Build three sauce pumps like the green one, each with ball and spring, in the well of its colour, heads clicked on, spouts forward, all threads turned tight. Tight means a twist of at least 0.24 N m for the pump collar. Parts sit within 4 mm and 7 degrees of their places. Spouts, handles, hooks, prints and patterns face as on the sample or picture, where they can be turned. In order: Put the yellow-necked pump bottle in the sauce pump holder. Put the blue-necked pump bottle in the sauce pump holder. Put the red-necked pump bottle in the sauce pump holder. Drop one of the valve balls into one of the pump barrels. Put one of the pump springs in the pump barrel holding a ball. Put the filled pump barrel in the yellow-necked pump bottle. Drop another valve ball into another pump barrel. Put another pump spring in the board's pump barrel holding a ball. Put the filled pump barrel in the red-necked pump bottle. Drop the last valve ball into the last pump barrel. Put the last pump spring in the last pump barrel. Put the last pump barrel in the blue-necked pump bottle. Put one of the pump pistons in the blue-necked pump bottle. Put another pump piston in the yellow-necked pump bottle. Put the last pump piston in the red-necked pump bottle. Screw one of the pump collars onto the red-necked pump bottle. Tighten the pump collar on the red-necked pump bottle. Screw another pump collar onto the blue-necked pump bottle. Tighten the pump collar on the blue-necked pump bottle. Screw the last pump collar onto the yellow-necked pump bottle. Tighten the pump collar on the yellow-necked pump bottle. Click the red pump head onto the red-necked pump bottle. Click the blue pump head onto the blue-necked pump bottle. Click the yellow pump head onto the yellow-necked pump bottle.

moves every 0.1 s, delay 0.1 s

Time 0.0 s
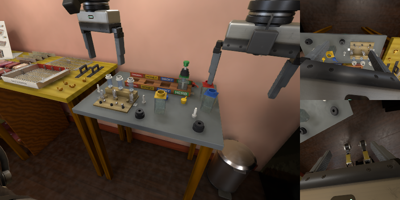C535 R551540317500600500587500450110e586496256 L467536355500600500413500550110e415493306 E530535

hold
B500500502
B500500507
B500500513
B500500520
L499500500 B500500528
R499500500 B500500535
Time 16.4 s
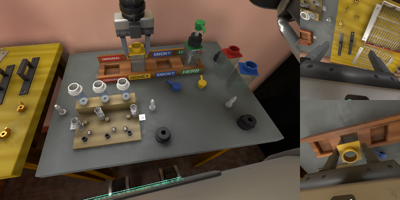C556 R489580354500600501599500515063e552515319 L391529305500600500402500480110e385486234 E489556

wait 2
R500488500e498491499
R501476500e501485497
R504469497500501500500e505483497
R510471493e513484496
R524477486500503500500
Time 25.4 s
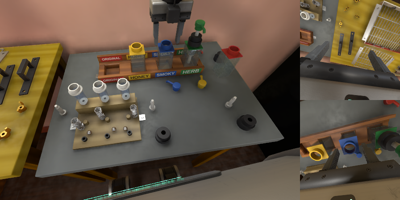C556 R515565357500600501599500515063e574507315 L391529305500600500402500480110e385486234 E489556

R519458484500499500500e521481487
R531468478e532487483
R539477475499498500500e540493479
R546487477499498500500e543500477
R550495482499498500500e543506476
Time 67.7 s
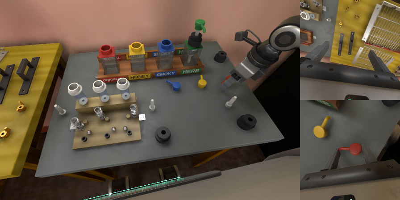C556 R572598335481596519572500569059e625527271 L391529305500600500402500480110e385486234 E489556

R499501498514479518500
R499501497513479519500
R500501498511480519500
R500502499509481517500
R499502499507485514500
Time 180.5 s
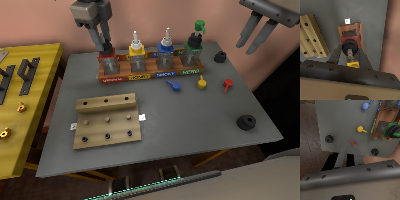C556 R559553323500600500451500587019e617520287 L463568350500600500515500599044e419517292 E489556

L500499500500445500500
L500499500500445500500
L500500500500444500500e501496500
L500500500500444500500
L500500500500444500500
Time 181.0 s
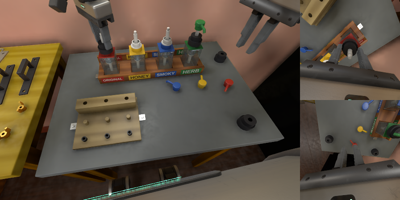C556 R559552323500600500451500587019e617520287 L463568350500600500417499556044e420515292 E489556

L500501500500444499500e500497500
L500500500500445499500
L500499500500445500500
L500500500500444500500e502494500
L500500500500444500500
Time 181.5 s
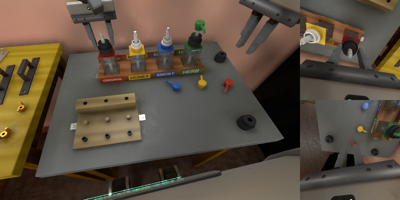C556 R559553323500600500451500587019e617520287 L463568350500600500405500468044e420514292 E489556

L500500500500445500500
L500500500500445500500
L500500500500444500500e501495499
L500500500500444500500
L500500500500444500500
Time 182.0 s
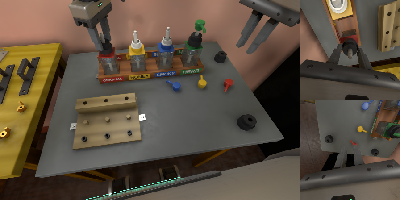C556 R559552323500600500451500587019e617520287 L463568350500600500479500402044e420512292 E489556

L500500500500446500500e501495499
L500500500500451500500
L500500500500460500500
L500500500500476500500
hold
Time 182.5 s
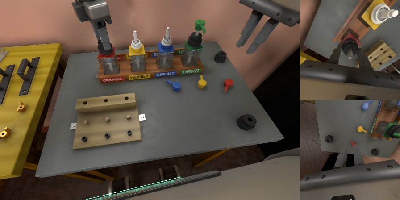C556 R559552323500600500451500587019e617520287 L463568350500600500560500420044e421510292 E489556

hold
hold
L500500500500500500487
hold
hold
hold
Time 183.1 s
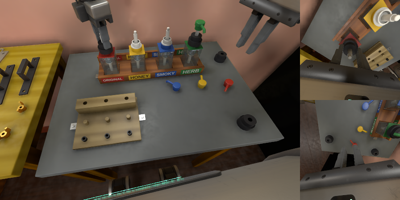C556 R559552323500600500451500587019e617520287 L463568350500600500563500422035e421510292 E489556

hold
L500500500500500500494
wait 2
L500500500500516500500
L500500500500533500500
L500500500500546500500e499502500
L500500500500552500500
L500500500500555500500
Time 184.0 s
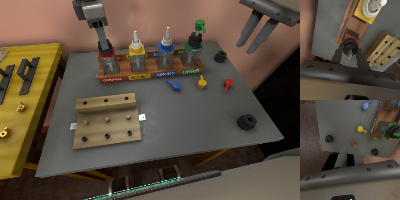C556 R559552323500600500451500587019e617520287 L463568350500600500516500401035e420511292 E489556

L500500500500556500500e498504500
L500500500500556500500
L500500500500556500500
L500500500500556500500e500503501
L500500500500556501500
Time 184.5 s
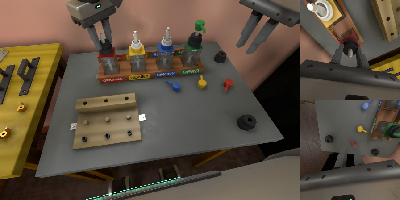C556 R559553323500600500451500587019e617520287 L463568350500600501431500428035e420514292 E489556

L500500500500555501500
L500500500500555500500e500500500
L499501500500556500500
L499501500500556501500
L500501500500556501500
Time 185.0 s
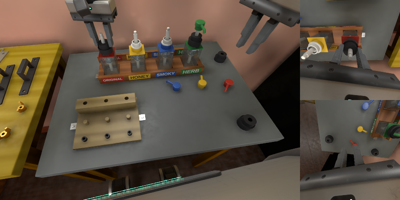C556 R559552323500600500451500587019e617520287 L463568350501600500402501521035e419515292 E489556

L500501500500556501500e500502500
L499501500500556500500
L499501500500556500500
L499501500501556500500e499500500
L500501500501556501500
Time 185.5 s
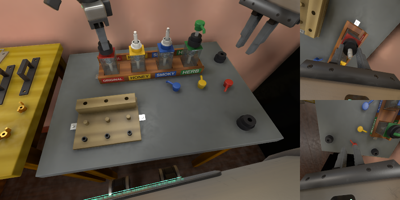C556 R559553323500600500451500587019e617520287 L463568350501600500478500598035e419517292 E489556

L500501500501556501500
L500501501500555500500
L499501501500555500500
L500501500501556500500e499501500
L500501500501556500500
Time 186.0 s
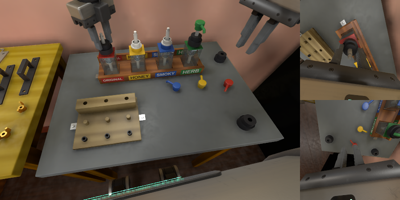C556 R559553323500600500451500587019e617520287 L463568350500600499564500577035e420518293 E489556

L500501501500556500500
L500501501500556500500e500502500
L500501500501555500500
L500501500501549500500
L500501501500540500500e501499500
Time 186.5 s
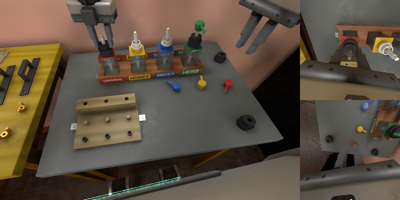C556 R559553323500600500451500587019e617520287 L463569350500600500597500476035e419520293 E489556

L500501501500524500500
hold
hold
hold
L500500500500486500510
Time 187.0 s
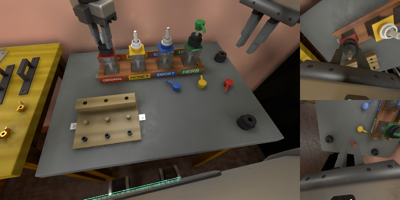C556 R559552323500600500451500587019e617520287 L463568350500600500586500449035e420518293 E489556

L500500500500472500508
L500500500500461499500
L500500500500456500500
L500500500500453500500e500497500
L500500500500452500500
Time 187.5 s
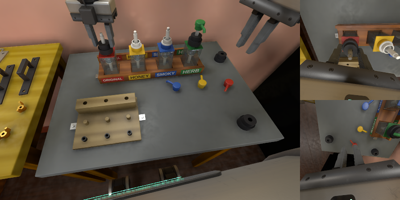C556 R559552323500600500451500587019e617520287 L463569350500600499600500507043e420519293 E489556

L500499500500452500500
L500500500500453500500e500498500
L500500500500453500500
L500500500500453500500
L500500500500458500500e500496499
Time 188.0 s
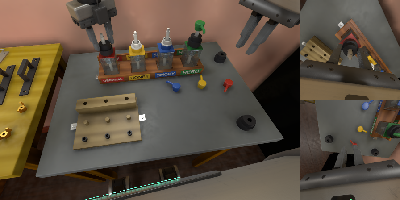C556 R559553323500600500451500587019e617520287 L463569350500600500558500581043e419518293 E489556

L500500500500466500500
L500499500500480500500
hold
L500500500500499500500
hold
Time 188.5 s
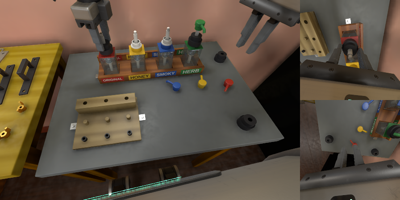C556 R559552323500600500451500587019e617520287 L463568350500600500520500598043e419517292 E489556

L500500500500500500487
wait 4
L500500500500500500494
hold
hold
L500500500500513500500
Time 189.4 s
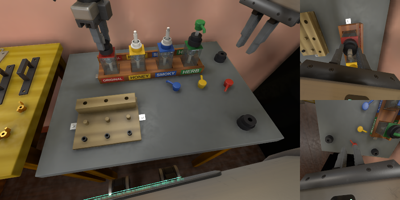C556 R559552323500600500451500587019e617520287 L463568350500600500520500598035e419517292 E489556

L500500500500527500500
L500501500500537500500
L500501500500542500500
L500501500500545500500e500501500
L500501500500545500500
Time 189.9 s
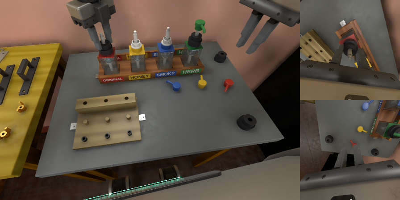C556 R559552323500600500451500587019e617520287 L463568350500600500564500576035e420518293 E489556

L500501500500540500500
L500501500500534500500
L500501499500523500500
L500501499
hold
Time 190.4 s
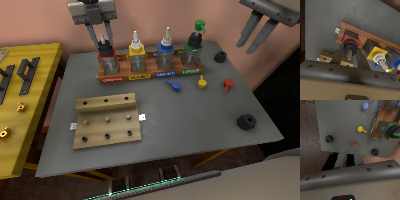C556 R559553323500600500451500587019e617520287 L463568350500600500596500528035e420519293 E489556

L500501499500506500500
L500501499500506500510
hold
hold
hold
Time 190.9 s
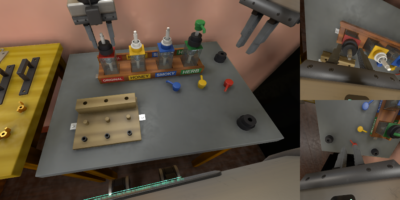C556 R559552323500600500451500587019e617520287 L463569350500600500597500525045e420519293 E489556

L500500500
hold
hold
R504502494499499501525 L500489500e501491499
R508505487498498502500 L500477499
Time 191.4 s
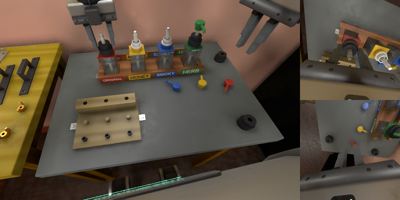C556 R559553322499600500450500587031e618520286 L463567350500600500597500523045e420518292 E489556

R513515479498497504500 L499466498
R516526475497496505500 L496463495
R517533472497495505500 L486466485
R517536472497495505500 L476472474
R516537473497496505500 L468478466e461488477
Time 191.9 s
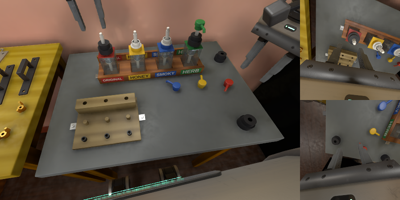C556 R566564311492600495445500583044e625525272 L459551345500600500597500523045e417511290 E489556

R516538475496496505500 L466482463
R515537476497496504500 L465485461
R514536478497497503500e503503468 L464487461e462494466
R511531483498498503500 L463488460e465490462
R508525488499498502500 L464490460e467495460
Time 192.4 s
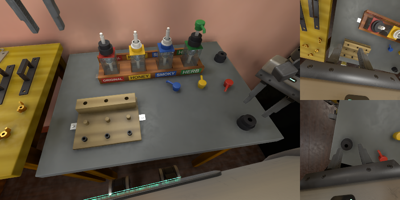C556 R575585298485598488439500580044e629527251 L441542325500600501597500523045e396507275 E489556

R504518493 L464492460e470501460
R502511497499499500500 L463492461
R501505499 L463493461
R500501500500500500500 L465494462
L470496467
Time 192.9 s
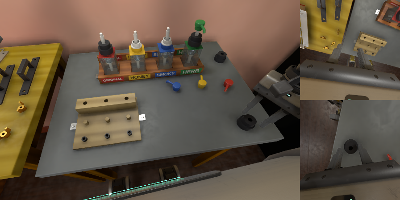C556 R576591295484598487438500578044e629527247 L422538304500600500597500523045e380508253 E489556

L476498473
L484500482
L490502490
L495502495
hold
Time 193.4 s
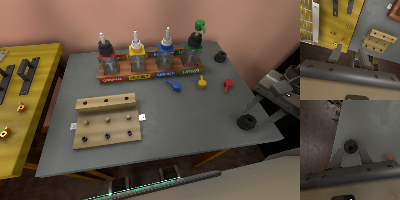C556 R576591295484598487438500578044e630527247 L412538293500600500597500523045e375513239 E489556

hold
hold
R500508501
R500515501
R501515500
R501510500
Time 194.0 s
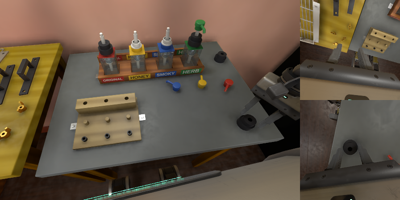C556 R576594296484598487438500578044e629527248 L412538293500600500597500523045e375513239 E489556

R500505500
hold
hold
hold
R500500500500500500487
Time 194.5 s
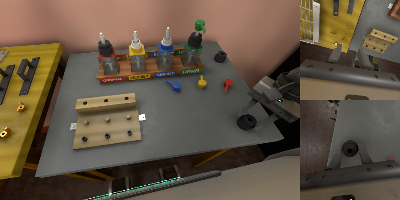C556 R576597296484598487438500578044e629527248 L412538293500600500597500523045e375513239 E489556

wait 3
R500500500500500500494
hold
hold
R498490502500499500500
R495479506500497500500
R486469514500492500500
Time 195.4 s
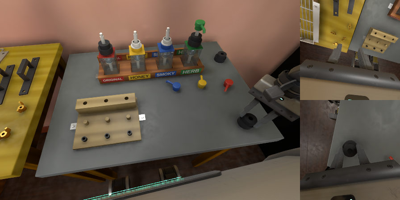C556 R576594296484598487437500578035e629527248 L412538293500600500597500523045e375513239 E489556

R479464521500487500500
R474464526500484500500
R471466528500482500500
R470467530500482500500
R470468531500482500500
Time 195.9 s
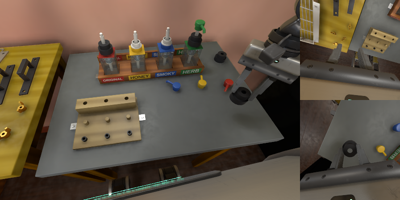C556 R563576309488598483419500558035e626527269 L412538293500600500597500523045e375513239 E489556

R470470531500481500500e473488550
R469471530500481500500e470485546
R469473530500482500500
R470475531500482500500
R470477531500481501500
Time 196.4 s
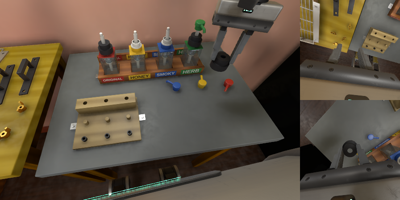C556 R547560325495598480404501527035e611520295 L412537293500600500597500523045e375513239 E489556

R470478531501481501500e461485530
R470480531501481500500e459477525
R470481531501481500500e457471520
R470484531500482500500e455473516
R470488531501482500500e453478514
